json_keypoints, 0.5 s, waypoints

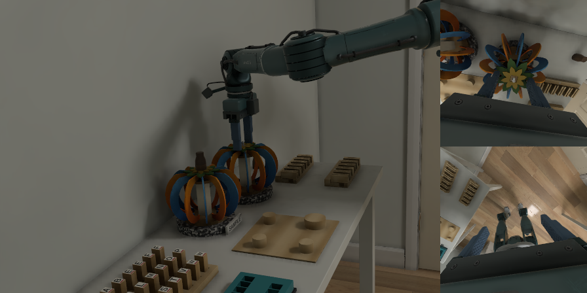R 345 -73 406, 0 0 -100, 0 -100 0, 110. L 484 498 147, 0 0 -100, 58 -81 0, 58. Base. Camera -688 1134 518, 87 -42 -27, -46 -89 -8
{"right": {"points": [345.0, -72.7, 526.1, 345.1, -7.7, 406.1, 344.9, -137.7, 406.0]}, "left": {"points": [484.4, 498.1, 267.2, 506.8, 466.5, 147.2, 461.5, 529.7, 147.3]}, "base": [0.0, 0.0, 0.000]}

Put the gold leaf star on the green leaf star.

{"right": {"points": [345.2, -72.5, 526.1, 345.3, -7.5, 406.1, 345.2, -137.5, 406.0]}, "left": {"points": [481.3, 492.7, 294.5, 502.6, 470.7, 174.4, 459.3, 514.6, 174.5]}}
